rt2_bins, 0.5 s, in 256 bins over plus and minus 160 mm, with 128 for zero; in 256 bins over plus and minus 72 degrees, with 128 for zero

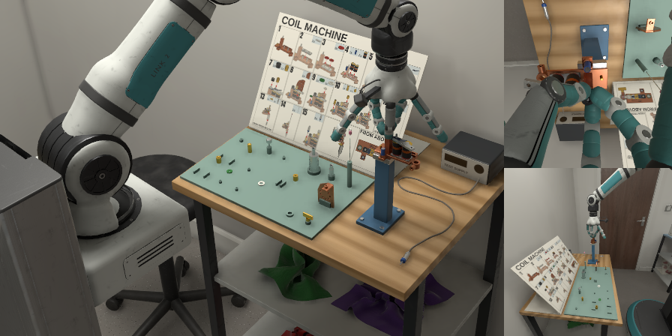R 668 -121 236, -1 -1 -100, 77 63 -1, 6, tips 0 -9 145, 104 -34 137, 10 2 143, -3 13 146, -103 -33 137. Base. Camera -444 -944 1162, 54 60 -59, 71 -70 -6

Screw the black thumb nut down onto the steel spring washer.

0 127 129 128 129 128 52 233 129 128 128 120 130 132 126 130 129 126 126 127 133 130 131 128 128 128
